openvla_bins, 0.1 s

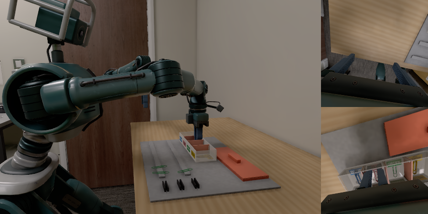R 149 137 851, 3 99 15, 15 15 -98, 15. L -81 -18 1093, 2 99 16, 16 16 -98, 110. Base. Camera 305, -2 -99 -16

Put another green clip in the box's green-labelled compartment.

128 118 126 128 128 128 59 128 128 128 128 128 128 255 128 128 128
